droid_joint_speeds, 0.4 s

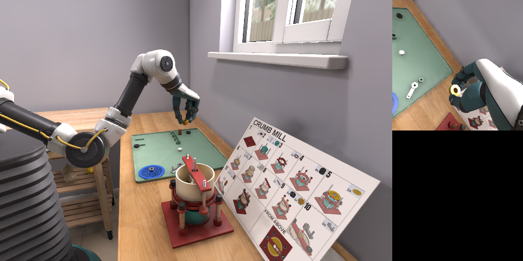R joints 48 37 98 37 -104 6, 553 -424 258, 0 0 -100, 100 -2 0, 19, tips 15 30 124, 23 63 125, 7 64 125, -10 42 56, -22 42 51. Torso joints 308. Base. Camera 88 -970 490, 65 67 -36, 72 -69 1

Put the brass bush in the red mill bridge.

[0.00, 0.00, 0.00, -0.01, 0.00, 0.00, 0.95, 0.000, 0.000, 0.000, 0.000, 0.000, 0.000, 0.000, 0.000, 0.000, 0.000, 0.000, 0.000, 0.000, 0.000, 0.000, 0.000, 0.027, -0.027, -0.472]
